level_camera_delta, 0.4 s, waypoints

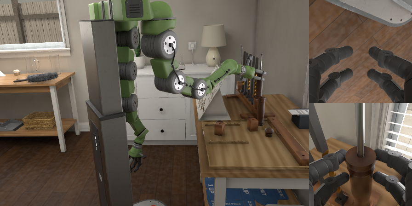R 592 384 1570, 84 32 44, 47 0 -88, 33, tips 19 -24 146, 18 25 146, -18 26 146, -18 -25 146. L -199 943 1535, -31 93 -17, -66 -34 -67, 20, tips 18 18 146, 18 -18 146, -18 -18 146, -18 18 146. Base. Camera 1402, -2 31 95, 100 5 0

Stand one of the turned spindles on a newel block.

R501500500500500500518t500490500i500510500m500510500r500489500 L500500500t500500500i500500500m500500500r500500500 B500500500
